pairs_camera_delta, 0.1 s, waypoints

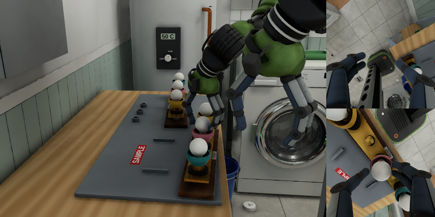R 111 39 921, 2 94 33, 77 19 -61, 50, tips 0 -34 145, 12 33 146, -12 33 146. L 160 31 509, 1 94 33, -73 -21 65, 67, tips 0 43 145, 12 -42 147, -12 -41 147. Base. Camera 470, -1 -94 -33

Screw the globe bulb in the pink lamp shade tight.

R: position x=+1 y=+0 z=+0 rotation rx=-0.5 ry=-29.4 rz=-9.8 grip=+2 thumb thumb_x=+0 thumb_y=-1 thumb_z=+0 index index_x=+0 index_y=+0 index_z=+0 middle middle_x=+0 middle_y=+0 middle_z=+0 | L: position x=+0 y=+0 z=+1 rotation rx=-0.1 ry=+0.5 rz=-0.2 grip=+1 thumb thumb_x=+0 thumb_y=+0 thumb_z=+0 index index_x=+0 index_y=+0 index_z=+0 middle middle_x=+0 middle_y=+0 middle_z=+0 | base forward=+0 left=+0 turn_left=+0.0
